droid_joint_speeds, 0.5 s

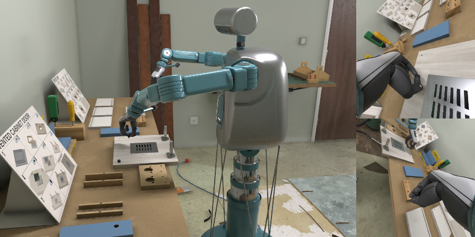R joints 81 71 -70 85 112 -70 -51, 501 -381 183, 0 0 -100, 50 87 0, 0, tips 8 40 123, 20 47 125, 3 51 126. L joints 93 34 -109 93 59 -40 45, 561 107 62, 0 0 -100, -85 52 0, 1, tips 18 -34 106, 18 -56 108, 7 -44 63. Torso joints 321. Base. Camera 189 1550 602, 9 -95 -29, -100 -10 1

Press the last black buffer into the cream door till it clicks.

[0.00, 0.00, 0.00, 0.00, 0.00, 0.00, 0.00, 1.00, 0.000, 0.000, 0.000, 0.000, 0.000, 0.000, 0.000, 0.000, 0.000, -0.14, -0.66, 0.05, -0.93, 0.40, 0.11, -0.41, 1.00, 0.000, 0.000, 0.000, 0.000, 0.000, 0.000, 0.000, 0.000, 0.000, 0.000, 0.000, 0.000, 0.000]
